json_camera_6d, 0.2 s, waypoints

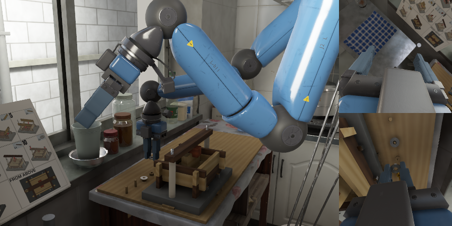R -61 147 1078, 0 97 25, -88 -12 46, 22. L -150 -3 587, -65 75 12, -11 -24 96, 94. Base. Camera 496, 1 -97 -24
{"right": {"position": [-0.061, 0.147, 1.078], "rotation": [-0.471, 0.217, -0.855, -0.882, -0.120, 0.456], "gripper": 0.022}, "left": {"position": [-0.150, -0.003, 0.587], "rotation": [-0.756, -0.610, -0.239, -0.109, -0.242, 0.964], "gripper": 0.094}, "base": [0.000, 0.000, 0.000]}

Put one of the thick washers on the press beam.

{"right": {"position": [-0.048, 0.126, 1.038], "rotation": [-0.471, 0.217, -0.855, -0.882, -0.119, 0.456], "gripper": 0.000}, "left": {"position": [-0.150, -0.003, 0.586], "rotation": [-0.756, -0.610, -0.239, -0.109, -0.242, 0.964], "gripper": 0.094}, "base": [0.000, 0.000, 0.000]}
